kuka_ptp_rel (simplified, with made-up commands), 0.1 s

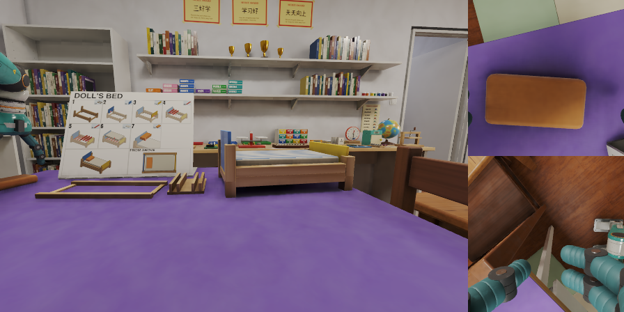R joints 74 92 -13 131 110 -107 -116, 374 -292 965, 8 0 -100, -100 0 -8, 25, tips 0 -22 145, 12 21 146, -12 21 147. L joints 41 106 -60 32 -51 73 -35, 256 865 841, -8 19 -98, 92 38 0, 126, tips 0 74 145, 12 -73 147, -12 -72 147. Torso joints 364. Base. Head 34 9. Camera 169 52 945, 82 56 -15, 56 -83 0

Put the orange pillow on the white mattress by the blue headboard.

R: GRIP(25.0)
L: PTP_REL {A1 -1.23, A2 0.49, A3 -0.42, A4 1.03, A5 1.51, A6 -0.92, A7 0.02}
L: SET_thumb({thumb_x 0.0, thumb_y -3.4, thumb_z 0.5})
L: SET_index({index_x 0.0, index_y 1.8, index_z 0.7})
L: SET_middle({middle_x 0.0, middle_y 1.3, middle_z 1.1})
